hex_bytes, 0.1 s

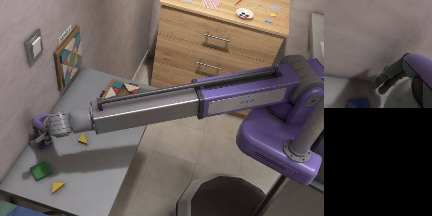R -308 1021 759, -6 100 8, -66 -10 75, 34, tips 15 23 122, 24 72 123, 6 72 123, -8 32 78, -18 32 70. Base. Camera 1071, 9 73 68, 99 -12 0

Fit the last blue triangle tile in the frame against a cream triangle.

7FE7F6869800800800A24800800800800800800800800800800800800800800800800800800
